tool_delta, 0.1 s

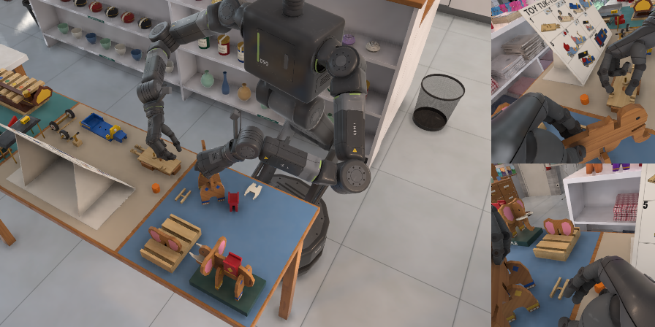R -241 1048 993, 63 71 -32, -46 0 -89, 23, tips 14 28 125, 24 66 126, 7 66 125, -10 41 66, -21 39 60. L -120 1009 892, -12 92 37, 97 3 23, 3, tips 16 -38 124, 24 -56 126, 8 -56 126, -10 -43 56, -22 -42 51. Base. Camera 1149, 0 74 67, 100 0 0

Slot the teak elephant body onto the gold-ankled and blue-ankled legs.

R500500500500500500499t500501500i500500500r500500500l500500500 L499501504500500500497t502477491i498511496m498511495r500500500l500500500
